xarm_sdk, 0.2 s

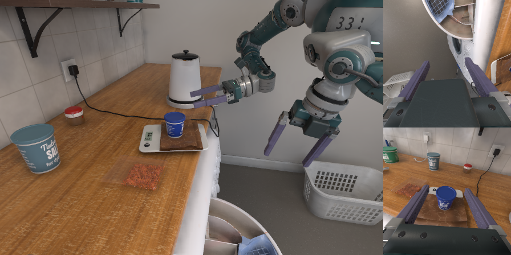R 283 -323 1071, 86 -45 -23, -46 -89 0, 80. L 241 -12 1025, -2 -24 -97, 66 -73 17, 80. Camera 659 188 1322, -50 -71 -49, -82 57 2
right.set_servo_cartesian([283.0, -323.0, 1071.1, 180.0, -76.4, -27.6])
right.set_gripper_position(850)
left.set_servo_cartesian([240.6, -12.1, 1024.9, 170.0, 10.0, 40.1])
left.set_gripper_position(850)

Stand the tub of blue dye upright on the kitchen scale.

finish()
